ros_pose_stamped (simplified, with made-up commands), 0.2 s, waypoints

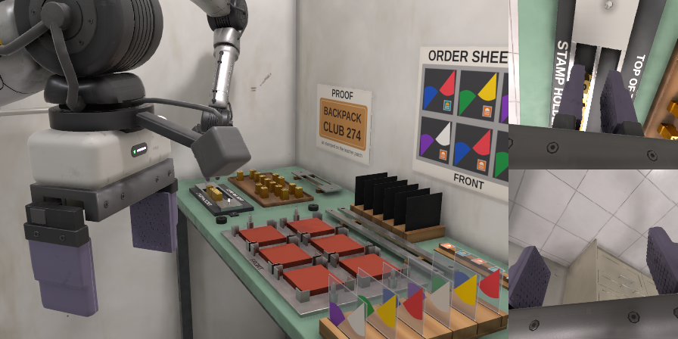R 409 -485 1169, 0 0 -100, 0 -100 0, 94. L 21 489 955, -23 25 -94, 73 68 0, 19. Base. Camera 626 -766 1326, -34 91 -25, 94 35 -2
right_pose: {position: {x: 0.4093, y: -0.4852, z: 1.1693}, orientation: {x: -1.000, y: 0.000, z: 0.000, w: 0.000}}
right_gripper: {position: 0.0940}
left_pose: {position: {x: 0.0211, y: 0.4887, z: 0.9547}, orientation: {x: -0.391, y: -0.904, z: -0.070, w: 0.156}}
left_gripper: {position: 0.0191}
base: {forward: 0.0000, left: 0.0000, turn_left: 0.000}

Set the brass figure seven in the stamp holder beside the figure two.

right_pose: {position: {x: 0.4099, y: -0.4852, z: 1.1697}, orientation: {x: -1.000, y: 0.000, z: 0.000, w: 0.000}}
left_pose: {position: {x: 0.1035, y: 0.5294, z: 0.9670}, orientation: {x: -0.394, y: -0.902, z: -0.070, w: 0.159}}
left_gripper: {position: 0.0321}
